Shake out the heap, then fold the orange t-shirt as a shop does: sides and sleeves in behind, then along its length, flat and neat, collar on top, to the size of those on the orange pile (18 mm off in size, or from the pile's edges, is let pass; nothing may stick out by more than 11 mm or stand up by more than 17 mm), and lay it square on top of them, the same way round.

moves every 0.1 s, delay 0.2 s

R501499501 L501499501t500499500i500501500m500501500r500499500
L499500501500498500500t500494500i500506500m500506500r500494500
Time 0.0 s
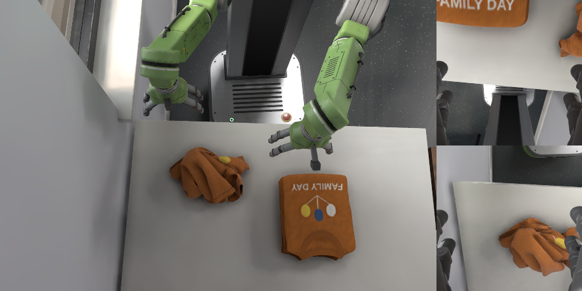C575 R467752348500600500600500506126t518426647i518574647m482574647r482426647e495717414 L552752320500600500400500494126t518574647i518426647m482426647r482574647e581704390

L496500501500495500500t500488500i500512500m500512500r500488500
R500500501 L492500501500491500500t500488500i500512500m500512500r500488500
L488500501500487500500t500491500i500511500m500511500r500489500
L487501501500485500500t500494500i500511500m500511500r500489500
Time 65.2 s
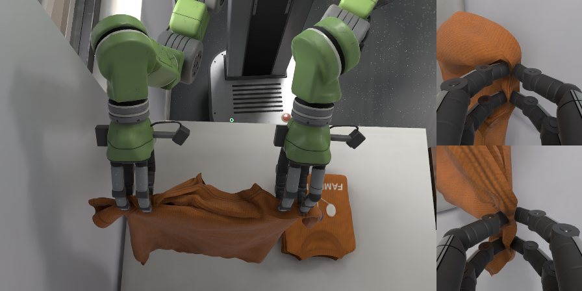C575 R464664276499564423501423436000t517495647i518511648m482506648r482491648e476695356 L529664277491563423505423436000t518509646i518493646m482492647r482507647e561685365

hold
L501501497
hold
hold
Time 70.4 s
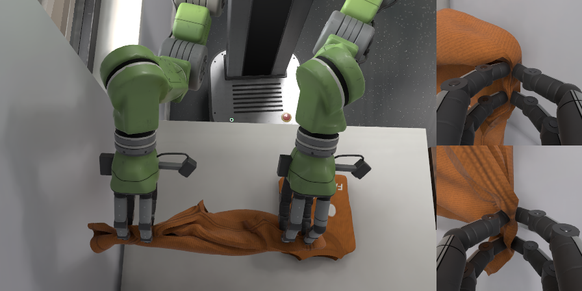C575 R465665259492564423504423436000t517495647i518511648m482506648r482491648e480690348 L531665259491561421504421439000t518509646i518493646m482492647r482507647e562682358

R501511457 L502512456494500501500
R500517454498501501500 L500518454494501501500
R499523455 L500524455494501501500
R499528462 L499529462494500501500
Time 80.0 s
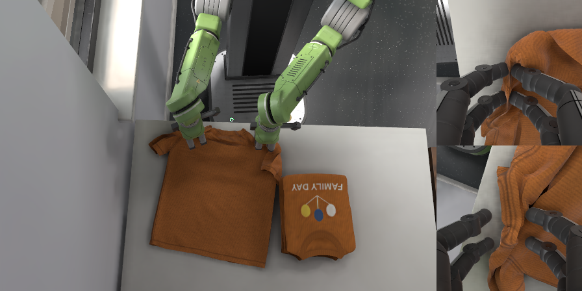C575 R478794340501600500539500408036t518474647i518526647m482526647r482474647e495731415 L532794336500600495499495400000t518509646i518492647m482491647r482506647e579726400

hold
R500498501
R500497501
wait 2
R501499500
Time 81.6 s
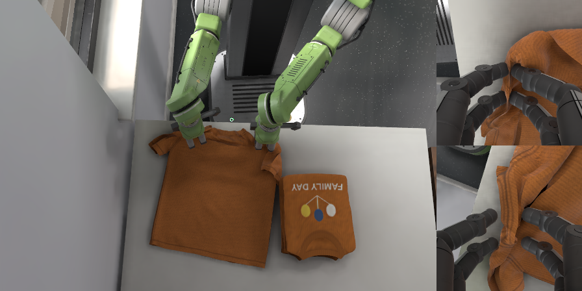C575 R478793340501600500539499408024t518481647i518521647m482521647r482479647e495731415 L532794336500600495499495400000t518509646i518492647m482491647r482506647e579726400

Rt500506500i500495500m500495500r500505500
Rt500506500i500495500m500495500r500506500
Rt500506500i500495500m500495500r500506500
Rt500506500i500495500m500494500r500506500
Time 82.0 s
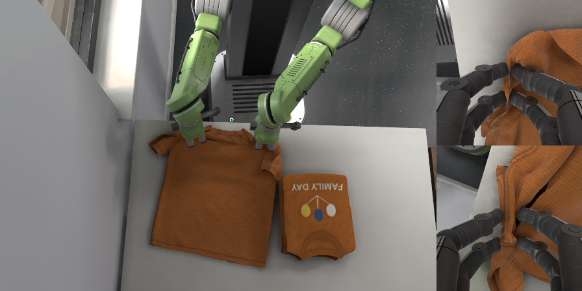C575 R478793340501600500539499408010t518489647i518515647m482515647r482485647e495731415 L532794336500600495499495400000t518509646i518492647m482491647r482506647e579726400

Rt500506500i500495500m500494500r500506500
Rt500506500i500494500m500494500r500506500
Rt500506499i500493499m500494499r500506499
Rt500504499i500497499m500492499r500507499
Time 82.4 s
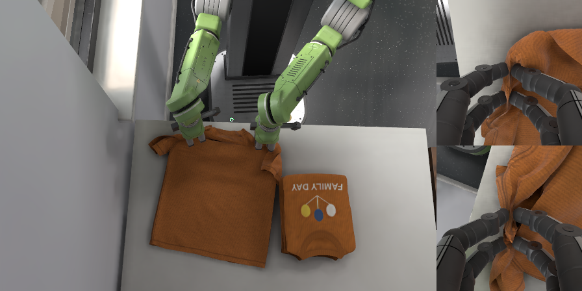C575 R478793340501600500539499408001t518494648i518512647m482510647r482491647e495731415 L532794336500600495499495400000t518509646i518492647m482491647r482506647e579726400

Rm500491499r500508499
Rt500506498i500494498m500495498r500505498
Rt500514493i500481492m500483491r500518491
Rt500522487i500468483m500470481r500530481
Rt500528482i500461475m500463474r500537474
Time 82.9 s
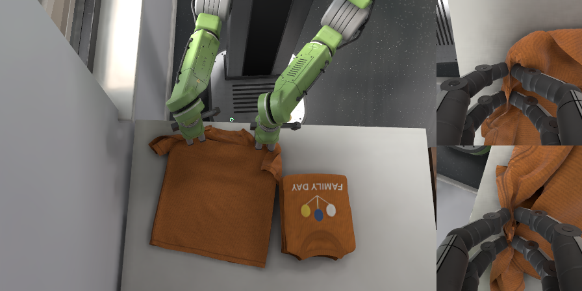C575 R478793340501600500539499408001t518496649i518512648m482508649r482492649e495731415 L532794336500600495499495400000t518509646i518492647m482491647r482506647e579726400

Ri500461476m500463475r500537475
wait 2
R499493498499502501500 L499493499
R496485494497505501500 L496484497499500501500
R493475489495509501500 L493474493497500501500
R492469485494513500500 L492468491496500501500
R492466483494514500500 L492464488496500500500
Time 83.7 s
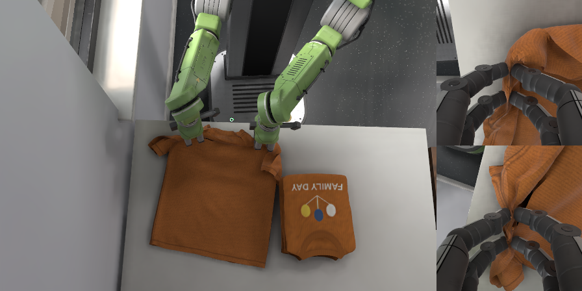C575 R477789338500600497534497406000t518496648i518512648m482508648r482493648e495731415 L531790335499600494499494400000t518509646i518492647m482491647r482506647e579726400

R492465482494514501500 L493464487497500500500
R494465481494512501500 L495464485496499501500
R496465479493509501500 L497465484495499501500
R497465478493506501500 L499465482494500501500
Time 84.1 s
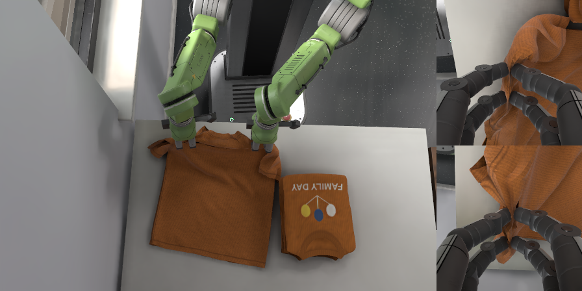C575 R473775330498599488515489402000t518496648i518512648m482508648r482493648e494730411 L528775329498599488499488401000t518509646i518492647m482491647r482506647e577723397

R497465477492504501500t501527483 L499465479493500501500
R497465476492502501500 L499465477492500501500
R498466475492502501500 L500466475492500500500
R498466474493502501500 L501466474492500501500
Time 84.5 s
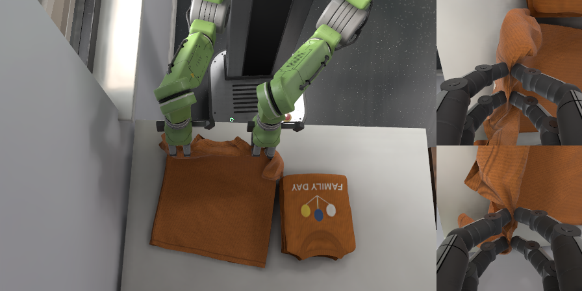C575 R472761320496598478508479403000t518496648i518512648m482508648r482493648e492729404 L527761320497598479500479402000t518509646i518492647m482491647r482506647e575720394

R498465473492502501500 L501465472492500501500
R499465474492502501500 L501466472492500501500
R500465474492502501500 L501465472492500501500
R500464474492502500500 L501465472492500501500
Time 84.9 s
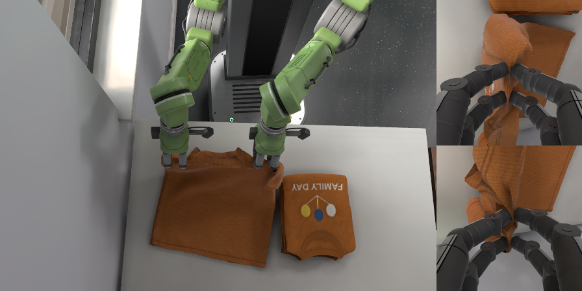C575 R471747309494595468505468405000t518496648i518512648m482508648r482493648e490726395 L527747309496595468500468405000t518509646i518493647m482491647r482506647e572716388

R500464474492502500500 L501465473492500501500
R499464475492502501500 L501464475492500501500
R499464476491502502500 L501464476492500501500
R500463478491501502500 L501463477491500501500
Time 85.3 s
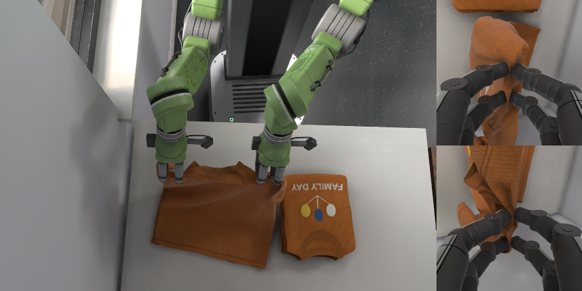C575 R470733297492591458502458409000t518496648i518512648m482508648r482493648e488723385 L527733296495591458500458409000t518509646i518493647m482491647r482507647e569711381

R500462479492500501500 L501463478491500501500
R500462479492500501500 L500463479491500501500
R500462479491500502500 L500463479492500501500
R500463479491500502500 L501463480492499501500
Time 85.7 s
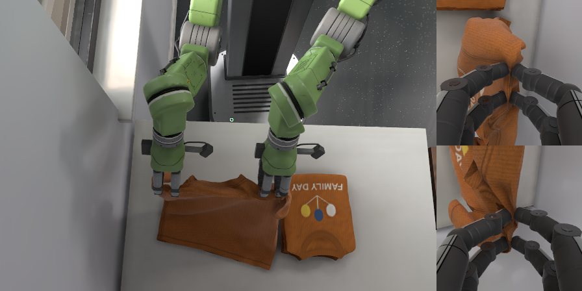C575 R470718287490585448502448414000t518496648i518512648m482508648r482493648e487718376 L527718286494585448500448415000t518509646i518493647m482491647r482507647e566705376

R500461479492500502500 L501461479491499502500
R500461480492500502500 L501462480491500502500
R501461481492500502500 L501461481492500501500
R501461482491500502500 L501461481492500501500
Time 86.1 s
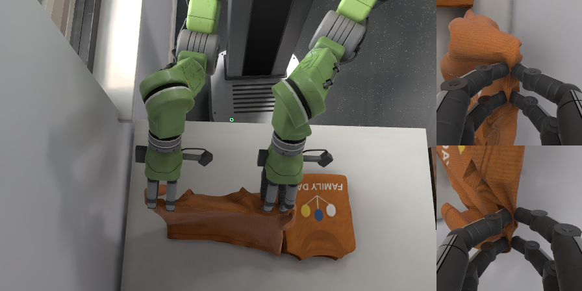C575 R469700276488578438504438422000t518496648i518512648m482508648r482493648e486710365 L527701275493578437502437422000t518509646i518493646m482492647r482507647e564698368

R501460482491500501500 L501460481491500501500
R501461482492500501500 L501461482491500501500
R501461483492500502500 L501462483492500501500
R501468486493500502500 L501468486493500501500
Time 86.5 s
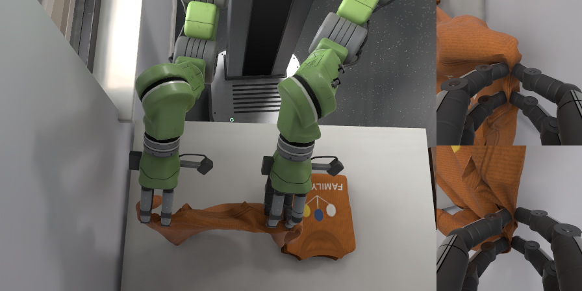C575 R469686269487571431504431428000t518497648i518512648m482508648r482493648e485705359 L527687268492571430502430429000t518509646i518493646m482492647r482507647e562692364

R501476491494499501500 L502476491494500501500
R501487496 L501487497
L501494500
hold
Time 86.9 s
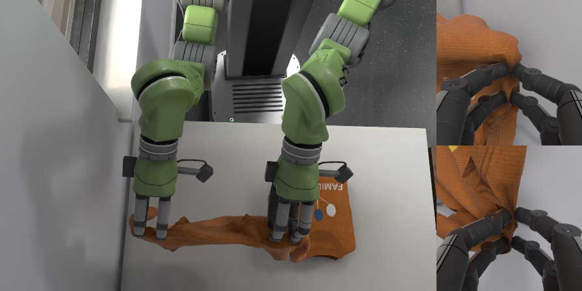C575 R469675263486565425506425434000t518497648i518512648m482508648r482493648e485699352 L527675262491565424503424435000t518509646i518493646m482492647r482507647e561686360

hold
hold
hold
R502498502 L502499502
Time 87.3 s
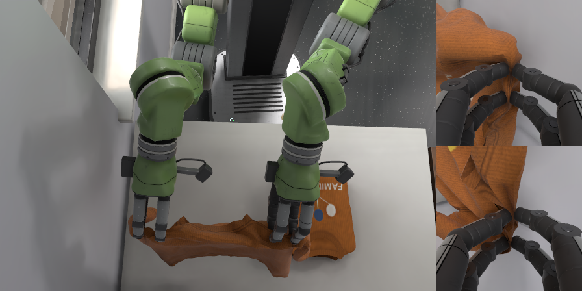C575 R469674263487564425506425435000t518497648i518512648m482508648r482493648e485698352 L527674262491565424503424435000t518509646i518493646m482492647r482507647e560685360

hold
R502499502 L502499502
R502499502
hold
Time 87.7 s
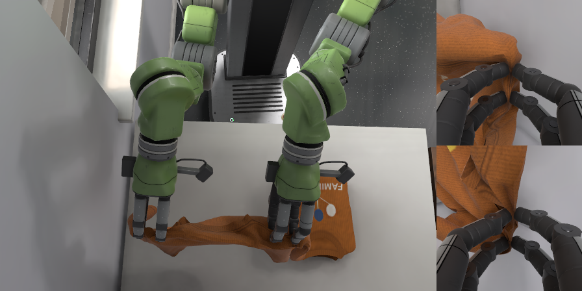C575 R469674263487564425506425435000t518497648i518512648m482508648r482493648e485698352 L527674262491565424503424435000t518509646i518493646m482492647r482507647e560686360

hold
hold
hold
R502479501503489514500 L500479503
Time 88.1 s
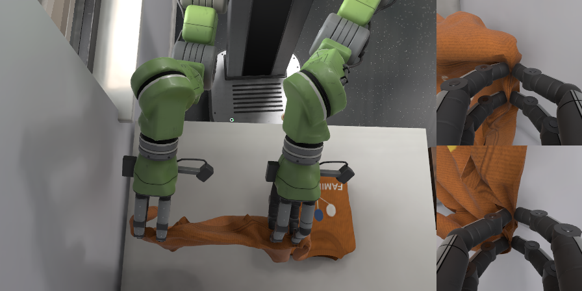C575 R470674263487564425506425435000t518497648i518512648m482508648r482493648e485698352 L527675262491565424503424435000t518509646i518493646m482492647r482507647e561686360

R503467504506478528500 L500466506
R503496517507471536500e503499511 L500495518
R503539530507471535500e505533538 L502539531500501500500
R502540538506475529500e504536542 L502541538
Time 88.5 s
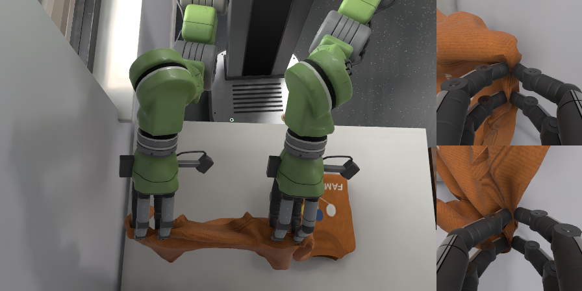C575 R470666264485564425537433435000t518497648i518512648m482508648r482493648e485693350 L527666263491564424503424435000t518509646i518493646m482492647r482507647e559681358

R502510536504481521500e502517525 L502511536
R501476519503490512500 L502476519
R501459499 L501459500
R501475487 L501475488
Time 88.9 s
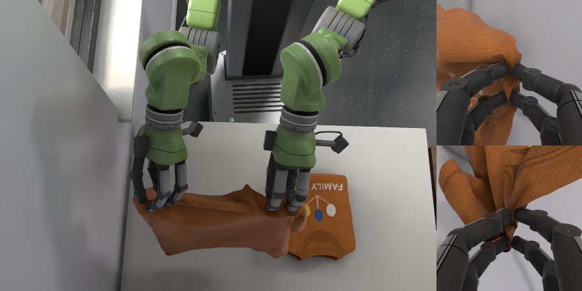C575 R470677277486564424577459451000t518497648i518512648m482508648r482493648e486703364 L527677277490564424503424435000t518509646i518493646m482492647r482507647e562693369

R501503486500500500500 L501504487
R501512493 L501513493
L502503500
hold
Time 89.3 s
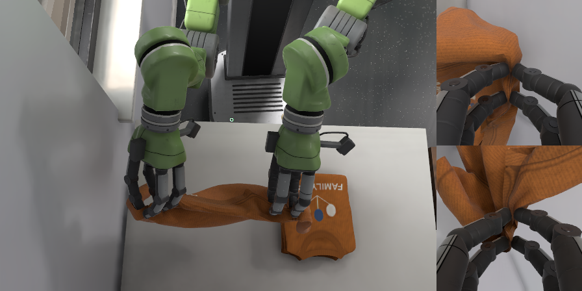C575 R470671272485565425578461451000t519497648i518512648m482508648r482493648e486696358 L527671272491565424503424435000t518509646i518493646m482492647r482507647e560687365

hold
hold
hold
hold
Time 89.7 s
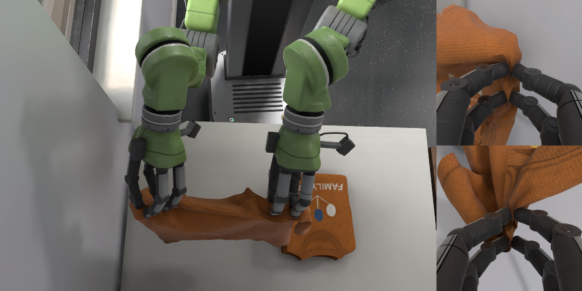C575 R470671273485564425578461451000t519497648i518512648m482508648r482493648e486698359 L527671273491564424503424435000t518509646i518493646m482492647r482507647e560688365

hold
R502499501 L501499501
R501498501
L501498502
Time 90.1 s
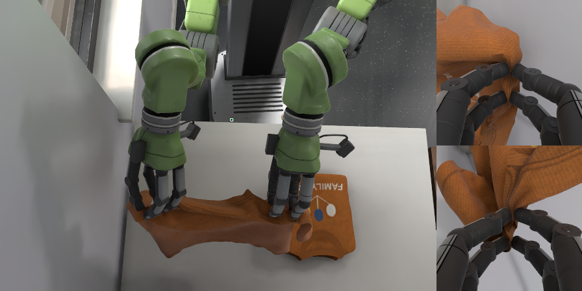C575 R470672273485564425578461451000t519497648i518512648m482508648r482493648e486698359 L527672272491565424503424435000t518509646i518493646m482492647r482507647e560688365

hold
hold
hold
hold
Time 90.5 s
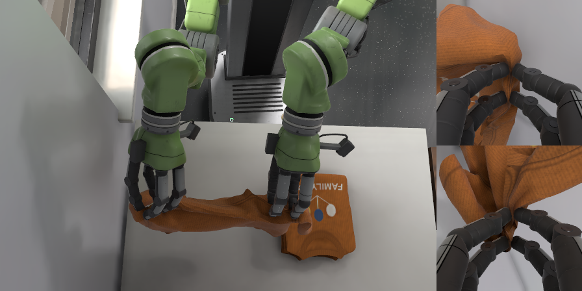C575 R470671273485564425578461451000t519497648i518512648m482508648r482493648e486697358 L527671272491564424503424435000t518509646i518493646m482492647r482507647e560687365

R502499502 L502499501
hold
hold
hold
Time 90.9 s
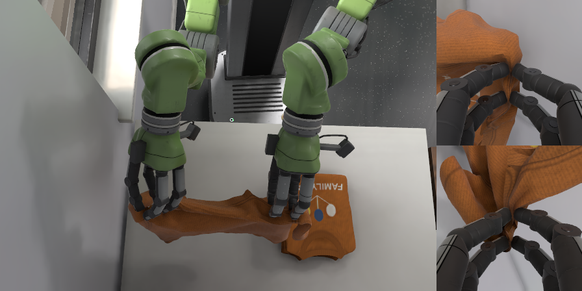C575 R470671273485564425578461451000t519497648i518512648m482508648r482493648e486697358 L527672272491565424503424435000t518509646i518493646m482492647r482507647e560687365

hold
hold
hold
hold
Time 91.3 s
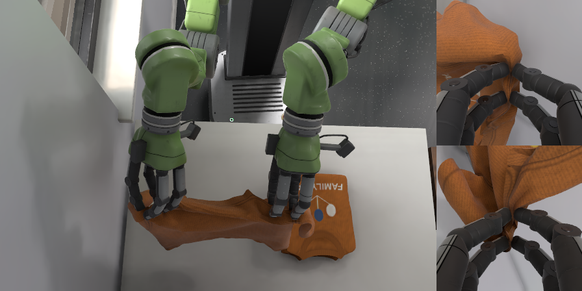C575 R470671273485564425578461451000t519497648i518512648m482508648r482493648e486697358 L527671272491564424503424435000t518509646i518493646m482492647r482507647e560687365

hold
hold
hold
hold
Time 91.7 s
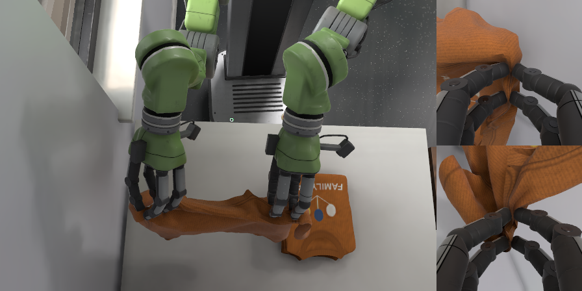C575 R470671273485564425578461451000t519497648i518512648m482508648r482493648e486697358 L527671272491565424503424435000t518509646i518493646m482492647r482507647e560687365

hold
hold
hold
hold
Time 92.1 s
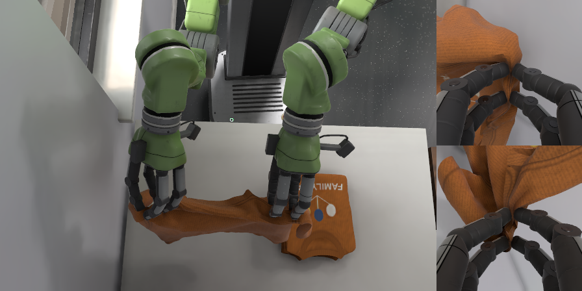C575 R470671273485564425578461451000t519497648i518512648m482508648r482493648e486697358 L527671272491565424503424435000t518509646i518493646m482492647r482507647e560687365

hold
hold
hold
hold
hold
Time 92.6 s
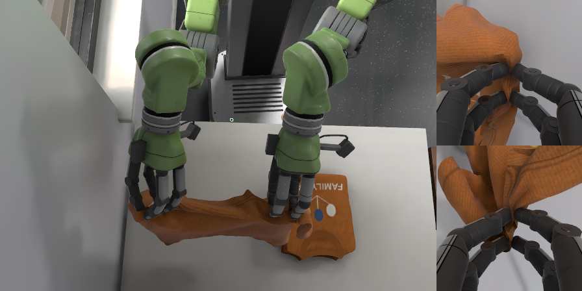C575 R470671273485564425578461451000t519497648i518512648m482508648r482493648e486697358 L527671272491565424503424435000t518509646i518493646m482492647r482507647e560687365

hold
hold
hold
R501499500 L501499501
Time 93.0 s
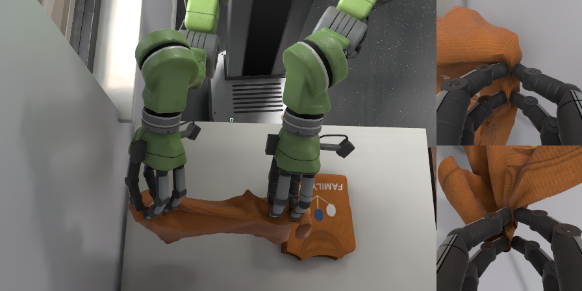C575 R470671273485564425578461451000t519497648i518512648m482508648r482493648e486697358 L527671272491565424503424435000t518509646i518493646m482492647r482507647e560687365

R500499494499502498500 L501499494499500500500
R500499486499504496500 L501499485498500501500
R500499475498506493500 L501499475497499501500
R499499467496508491500 L501501468496499501500
R498500464495510489500 L500500464496500500500
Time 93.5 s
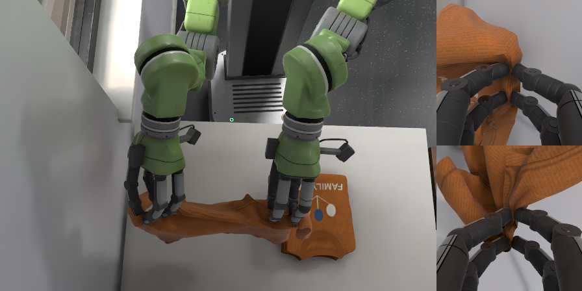C575 R470671270485564425575458449000t518497648i518512648m482508648r482493648e486697356 L527671269491564423503423436000t518509646i518493646m482492647r482507647e560687363

R499500464495511489500 L501500463496500501500
R500498465496510490500 L501498465495500501500
R500498466496510490500 L501499466495500501500
R500500465495510489500 L500500465495500501500
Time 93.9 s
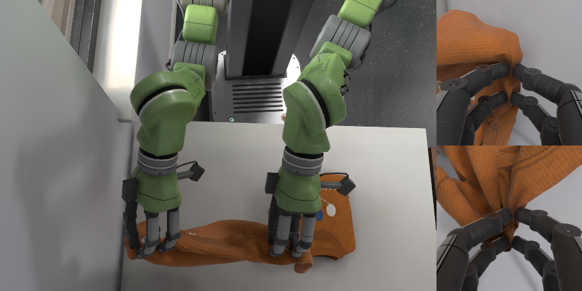C575 R469672255484563424561446442000t518497648i518512648m482508648r482493648e486693349 L527672254491560421504421439000t518509646i518493646m482492647r482507647e560683357

R500503463495510489500 L500503463495500501500
R500508459495509489500 L500508459494501501500
R500513457495509489500 L500514457494501501500
R500519460495509488500 L500519460494500501500
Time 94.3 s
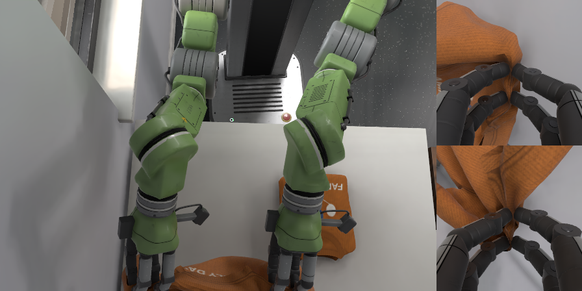C575 R469672239483562423543435438000t518497648i518512648m482508648r482493648e486688342 L527672238491555417505417444000t518509646i518493646m482492647r482507647e561678350

R500522467496509489500 L501523467495500501500
R501525480497508490500 L501526480496500501500
R502528492498506492500 L501529493
R502535502500503495500 L501534503499500500500
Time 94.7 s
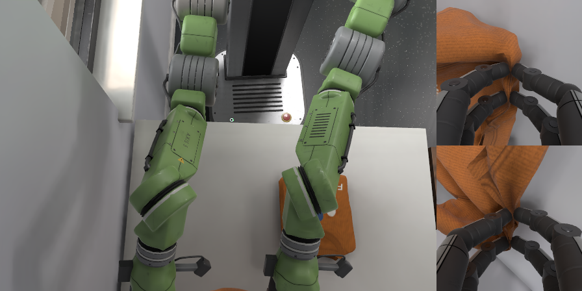C575 R468680222483561423523427436000t518497648i518512648m482508648r482493648e486682337 L526680221490550414505414450000t518509646i518493646m482492647r482507647e562671344

R501539508502501498500 L502539509501500500500
R501539512504500500500 L501539513503501499500
R501535514504500500500 L501535515504500499500
R501530519504500499500 L501531519505500500500
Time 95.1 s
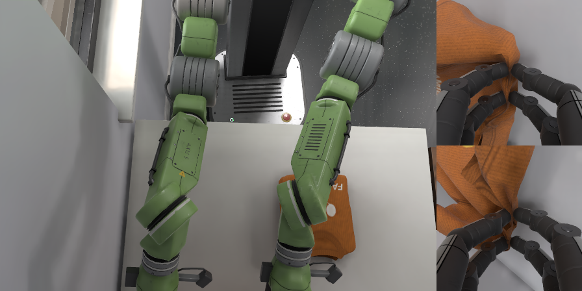C575 R469694220483563424514425435000t518497648i518512648m482508648r482493648e487687339 L526694219490549413505413450000t518509646i518493646m482492647r482507647e562676345

R500528524505500499500 L501528524506500500500
R499525530505499500500 L500525530506500499500
R499524534505499500500 L500524534506500499500
R499524537505499499500 L500524537506500499500
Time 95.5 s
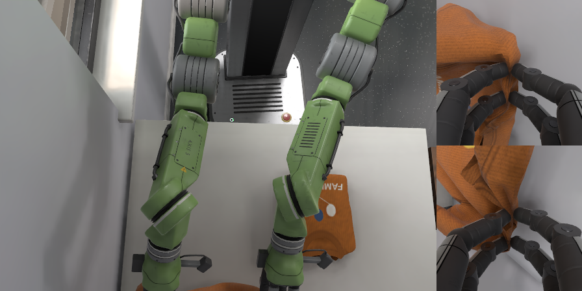C575 R468710229484569429514430430000t518497648i518512648m482508648r482493648e486698346 L526709228490556418505418443000t518509646i518493646m482492647r482507647e563688351

R500523538505500499500 L500523538506500499500
R500523540505500500500 L500523540507500499500
R500522540505500500500 L500523540507500499500
R499522540505499499500 L499522540506500499500
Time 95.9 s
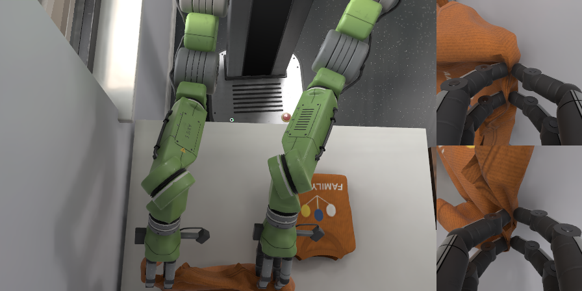C575 R467719242485573433514434426000t518497648i518512648m482508648r482493648e486706354 L525718241491562422503422437000t518509646i518493646m482492647r482507647e564697358

R499521539505499499500 L499522539506500499500
R499523537506500499500 L499522537507500499500
R499523535506500500500 L499523535508500499500
R497523534506499500500 L498523534508500499500
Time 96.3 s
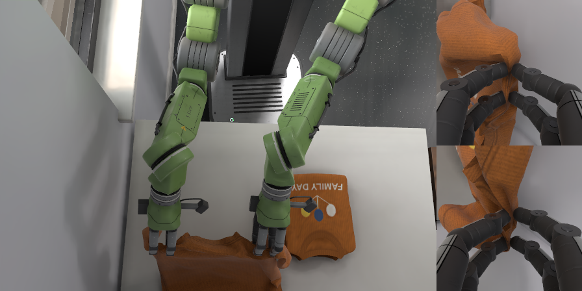C575 R467728258487577438514439422000t518496648i518512648m482508648r482493648e486715365 L524728257491569428503428431000t518509646i518493646m482492647r482507647e566706368

R496522534507499499500 L497523533508500499500
R495522534507499499500 L495522533508500499500
R494522534507499499500 L494522534508500499500
R493522534507499499500 L493521534508500499500
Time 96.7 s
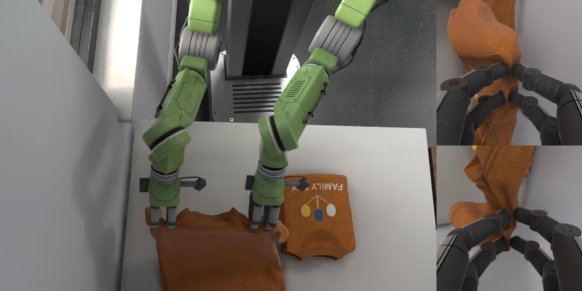C575 R465738272488582444515446417000t518496648i518512648m482508648r482493648e487721375 L523738271492577436502436423000t518509646i518493647m482492647r482507647e567712375

R492521534507499499500 L493522534508500499500
R491521534506499499500 L491522534509500499500
R491521534506499500500 L491521534509500499500
R491521534507499500500 L490520534508500499500
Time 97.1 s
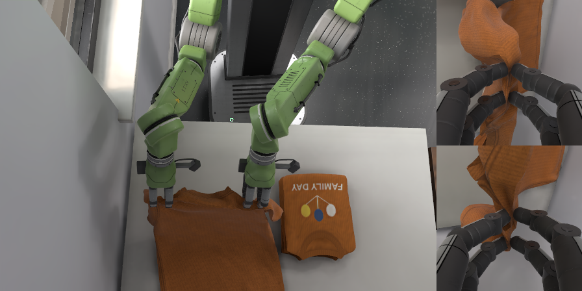C575 R462748286490587452515454413000t518496648i518512648m482508648r482493648e487725385 L520748285493583445501445417000t518509646i518493647m482492647r482507647e567715381

R490520533507499499500 L490520533508500499500
R492516528505500499500 L492517528507500499500
R494512521504500500500 L494512520505500499500
R497506511 L498506511
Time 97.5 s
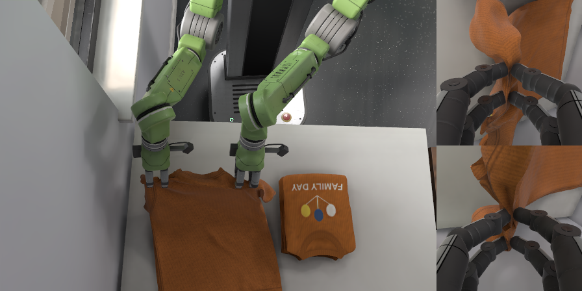C575 R457758302492592461516462409000t518496648i518512648m482508648r482493648e488728395 L514758301495590456500456410000t518509646i518492647m482491647r482506647e566717387

hold
R501499501501500500500
L501499501
hold
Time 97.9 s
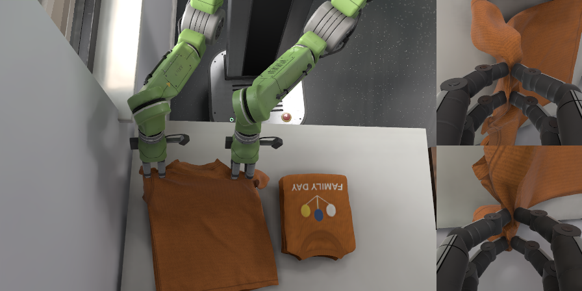C575 R455760306492593463517465408000t518496648i518512648m482508648r482493648e488728396 L513760304495591459500459409000t518509646i518492647m482491647r482506647e566718387

hold
hold
hold
R501498502 L500499502
hold
